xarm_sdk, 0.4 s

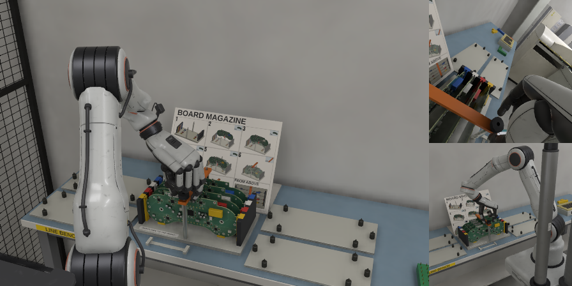R 559 68 165, -1 0 -100, -8 -100 0, 23, tips 21 35 176, 22 98 178, 9 61 104, -14 57 92, -31 56 82. Base. Camera -508 -430 920, 83 32 -45, 35 -94 -1
arm.set_servo_cartesian([558.5, 67.6, 164.9, 179.8, 0.8, -4.4])
arm.set_gripper_position(146)
arm.move_thumb(20.9, 35.1, 176.4)
arm.move_index(21.9, 98.5, 178.0)
arm.move_middle(8.8, 61.2, 103.7)
arm.move_ring(-13.9, 57.0, 92.4)
arm.move_little(-30.9, 56.0, 82.1)
base.move(0.0, 0.0, 0.0)

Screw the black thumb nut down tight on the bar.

arm.set_servo_cartesian([558.1, 67.7, 165.9, 180.1, 0.8, 43.4])
arm.set_gripper_position(132)
arm.move_thumb(21.0, 37.6, 176.4)
arm.move_index(21.3, 96.2, 177.9)
arm.move_middle(8.7, 61.6, 105.7)
arm.move_ring(-13.9, 57.2, 94.1)
arm.move_little(-29.7, 55.9, 84.5)
base.move(0.0, 0.1, 0.0)
